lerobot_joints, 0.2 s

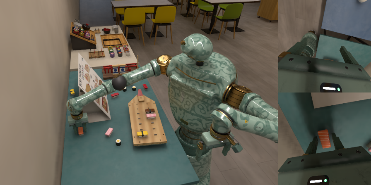R joints 83 29 -63 27 98 -100 -38, 651 -420 780, 0 0 -100, -90 43 0, 47. L joints 121 65 -88 116 152 -129 159, 439 304 1031, 0 0 -100, 87 -50 0, 110. Torso joints 239. Base. Camera 1033 485 1713, -57 -59 -57, -72 69 1
{"right_j1.pos": 83.1, "right_j2.pos": 29.1, "right_j3.pos": -62.9, "right_j4.pos": 26.9, "right_j5.pos": 97.9, "right_j6.pos": -99.6, "right_j7.pos": -38.4, "right_grip.pos": 43, "left_j1.pos": 120.5, "left_j2.pos": 64.5, "left_j3.pos": -88.4, "left_j4.pos": 115.7, "left_j5.pos": 151.7, "left_j6.pos": -128.8, "left_j7.pos": 159.2, "left_grip.pos": 100, "t1.pos": 239.5, "forward.pos": 0.0, "left.pos": 0.0, "turn_left.pos": 0.0}

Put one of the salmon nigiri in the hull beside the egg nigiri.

{"right_j1.pos": 83.2, "right_j2.pos": 28.6, "right_j3.pos": -62.9, "right_j4.pos": 25.9, "right_j5.pos": 97.7, "right_j6.pos": -99.3, "right_j7.pos": -39.0, "right_grip.pos": 22, "left_j1.pos": 120.5, "left_j2.pos": 64.5, "left_j3.pos": -88.4, "left_j4.pos": 115.6, "left_j5.pos": 151.6, "left_j6.pos": -128.8, "left_j7.pos": 159.1, "left_grip.pos": 100, "t1.pos": 239.4, "forward.pos": 0.0, "left.pos": -0.1, "turn_left.pos": 0.0}
